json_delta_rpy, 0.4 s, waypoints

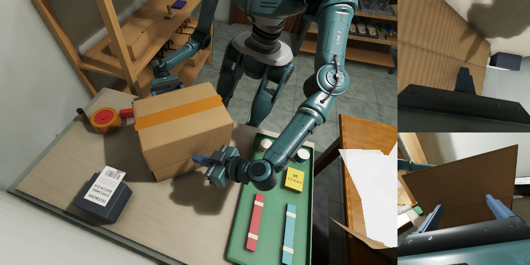R 510 -48 140, 45 89 0, 89 -45 0, 100. L 627 195 138, 20 -88 -44, 98 22 0, 0. Base. Camera 833 405 682, -42 -41 -81, -69 73 -1

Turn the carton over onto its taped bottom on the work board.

{"right": {"position": {"x": 18.6, "y": 30.0, "z": -3.0}, "rotation": {"roll": -0.2, "pitch": 0.1, "yaw": -0.2}}, "left": {"position": {"x": 0.8, "y": -9.8, "z": -1.1}, "rotation": {"roll": 0.1, "pitch": -0.1, "yaw": 0.1}}, "base": {"forward": -0.2, "left": 0.0, "turn_left": 0.0}}
